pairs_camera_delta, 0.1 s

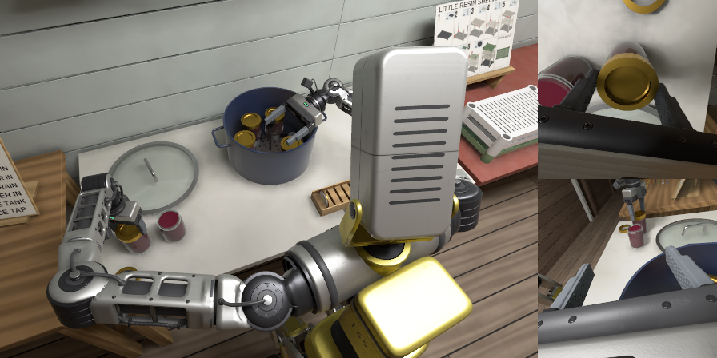R 31 -145 942, -79 60 -15, -59 -66 46, 96. L -400 142 906, -2 59 81, -99 -10 5, 73. Base. Camera 931, 2 -58 -81

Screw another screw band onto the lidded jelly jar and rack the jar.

R: position x=-1 y=+0 z=+0 | L: position x=+0 y=+2 z=+3 rotation rx=-0.2 ry=+6.7 rz=+9.3 grip=-10 | base forward=+0 left=+0 turn_left=+0.0
